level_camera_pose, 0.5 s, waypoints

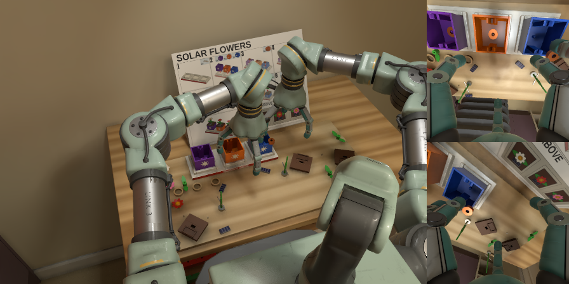R 191 743 770, 0 100 0, 92 0 40, 123, tips 0 -69 147, 60 34 147, -60 35 147. L 66 740 659, -3 100 -3, 65 4 76, 123, tips 0 70 147, 60 -34 147, -60 -34 147. Base. Camera 847, -2 73 69, 100 3 0
R548686443500600500592500540123t500500500i500500500m500500500 L517685415497600497565504576123t500500500i500500500m500500500 B500500500

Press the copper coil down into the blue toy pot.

R555686445501600500589499546123m500500499 L527686412498600496540504592123
